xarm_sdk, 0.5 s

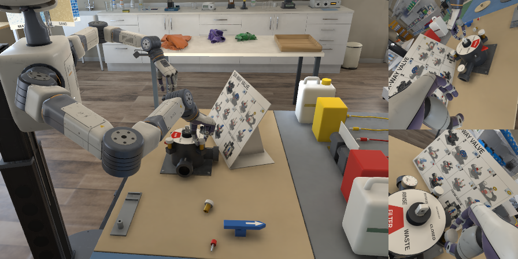R 566 -130 955, 0 0 -100, 87 50 0, 13, tips 12 27 124, 15 64 125, 6 45 62, -10 42 56, -22 42 51. L 482 242 1023, 0 0 -100, -57 82 0, 35, tips 15 -22 124, 23 -71 125, 7 -72 125, -10 -40 66, -21 -40 59. Base. Camera 358 -1138 1552, 16 87 -47, 98 -19 -2
right.set_servo_cartesian([566.4, -130.0, 954.9, 179.8, 0.1, 119.8])
right.set_gripper_position(115)
right.move_thumb(12.3, 26.6, 124.2)
right.move_index(15.1, 64.0, 125.3)
right.move_middle(6.4, 45.1, 62.5)
right.move_ring(-10.4, 42.5, 56.1)
right.move_little(-21.8, 41.7, 51.4)
left.set_servo_cartesian([482.0, 242.1, 1023.1, 179.9, 0.0, -145.1])
left.set_gripper_position(307)
left.move_thumb(15.2, -21.8, 123.9)
left.move_index(23.5, -71.2, 125.4)
left.move_middle(6.6, -71.8, 125.0)
left.move_ring(-9.8, -40.3, 66.1)
left.move_little(-21.0, -39.6, 59.3)
base.move(0.0, 0.0, 0.0)

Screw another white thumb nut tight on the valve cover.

right.set_servo_cartesian([566.8, -129.9, 954.8, 179.7, -0.1, 96.7])
right.set_gripper_position(0)
right.move_thumb(20.1, 60.7, 111.1)
right.move_index(21.4, 33.1, 111.5)
right.move_middle(6.3, 44.8, 62.7)
right.move_ring(-10.7, 42.8, 55.8)
right.move_little(-21.2, 41.1, 51.7)
left.set_servo_cartesian([482.0, 241.8, 1023.1, 179.9, 0.0, -145.1])
left.move_thumb(15.0, -21.8, 123.9)
left.move_index(23.5, -71.8, 125.9)
left.move_ring(-9.8, -40.4, 66.2)
left.move_little(-20.7, -39.6, 59.3)
